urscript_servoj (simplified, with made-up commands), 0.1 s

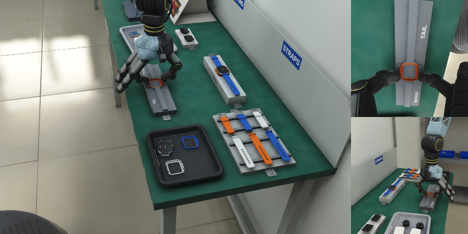R joints 16 55 24 107 -47 28 -120, 683 29 28, 0 0 -100, -95 32 0, 38, tips 0 -32 158, 30 119 162, 0 29 160, -30 114 166. Torso joints 608. Camera 183 -830 712, 43 63 -64, 84 -55 2
servoj([0.2842, 0.9658, 0.4218, 1.8740, -0.8217, 0.4815, -2.0946])
rq_move(192)
set_thumb([0.000, -0.032, 0.158])
set_index([0.030, 0.119, 0.162])
set_middle([0.000, 0.029, 0.160])
set_ring([-0.030, 0.114, 0.166])
set_torso([0.608])

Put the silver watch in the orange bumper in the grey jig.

servoj([0.2865, 0.9610, 0.4248, 1.8763, -0.8198, 0.4843, -2.0961])
rq_move(190)
set_index([0.030, 0.124, 0.158])
set_middle([0.000, 0.030, 0.160])
set_ring([-0.030, 0.122, 0.159])
